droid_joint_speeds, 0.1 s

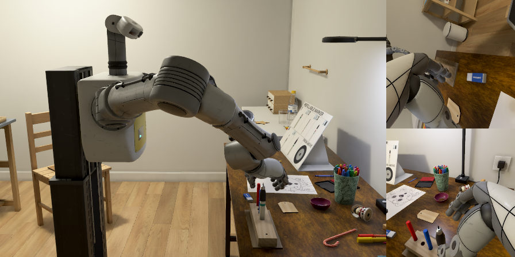R joints 93 78 -113 116 -116 3 -100, 540 -163 175, -7 61 -79, 98 20 7, 54, tips 13 14 134, 25 84 135, 6 85 135, -11 86 131. L joints 66 69 -93 104 -41 27 55, 554 152 95, 47 -26 -84, 48 88 -1, 104, tips 9 10 133, 25 -112 135, 7 -112 136, -11 -113 131. Torso joints 673. Base. Camera 367 -1307 622, -4 97 -23, 100 4 -1

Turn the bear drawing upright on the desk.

[-0.78, 0.11, 0.42, -0.16, 0.12, -0.68, -0.04, 0.48, 0.000, 0.000, 0.000, 0.000, 0.000, 0.000, 0.000, 0.000, 0.000, 0.000, 0.000, 0.000, 0.33, -0.30, -0.33, -0.99, 0.19, 1.28, 0.15, 0.00, 0.000, 0.000, 0.000, 0.000, 0.000, 0.000, 0.000, 0.000, 0.000, 0.000, 0.000, 0.000, 0.000, 0.000, 0.000, 0.00]
